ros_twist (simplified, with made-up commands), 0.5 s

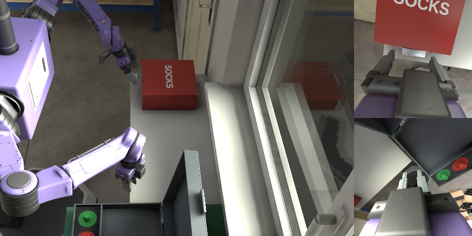R 463 -264 151, 0 0 -100, -44 -90 0, 24. L 413 306 109, 43 5 -90, 11 -99 0, 94. Base. Camera 568 -1078 1384, 2 67 -74, 100 5 7

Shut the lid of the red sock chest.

right_twist: {linear: {x: 0.000, y: 0.000, z: 0.000}, angular: {x: 0.00, y: 0.00, z: 0.00}}
right_gripper: {position: 0.024}
left_twist: {linear: {x: -0.032, y: -0.003, z: 0.125}, angular: {x: -0.06, y: 0.50, z: 0.00}}
left_gripper: {position: 0.094}
cmd_vel: {linear: {x: 0.000, y: 0.000}, angular: {z: 0.000}}
